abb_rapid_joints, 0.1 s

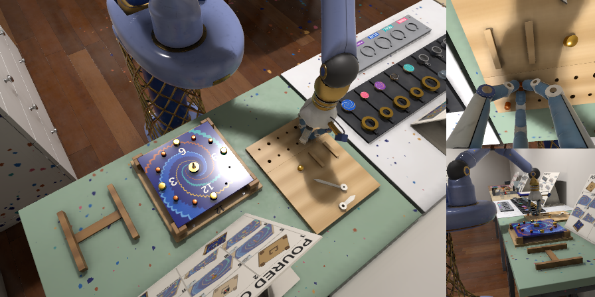R joints -57 58 -49 106 60 48 103, 487 158 30, 0 1 -100, -62 -78 0, 8, tips 0 -11 146, 11 6 146, -11 7 146. Torso joints 586. Base. Camera 721 -294 715, -41 29 -86, 55 83 1
MoveAbsJ [-56.7,57.6,-49.2,105.6,60.5,47.8,103.5], vmax, fine, tool0;
g_MoveTo 8.4;
Set_thumb [0.0,-11.3,145.8];
Set_index [10.6,6.1,146.0];
Set_middle [-11.3,6.6,145.7];
Set_torso [585.9];
Set_base [0.0,0.0,0.0];

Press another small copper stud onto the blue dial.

g_MoveTo 0.0;
Set_thumb [0.0,-5.1,142.6];
Set_index [2.2,1.4,141.6];
Set_middle [-4.0,1.8,141.3];
